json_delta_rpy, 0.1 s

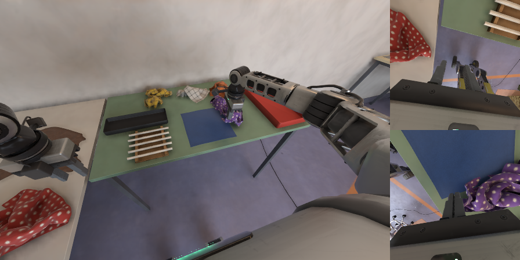R 535 -330 892, 0 0 -100, 98 -19 0, 2. L 366 259 982, 1 0 -100, -1 -100 0, 40. Base. Head -17 49. Camera 115 -23 1347, 63 -19 -75, -29 -96 0

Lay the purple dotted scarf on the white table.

{"right": {"position": {"x": 1.2, "y": -1.3, "z": 11.1}, "rotation": {"roll": 0.0, "pitch": 0.0, "yaw": -1.3}, "grip": 0.04}}
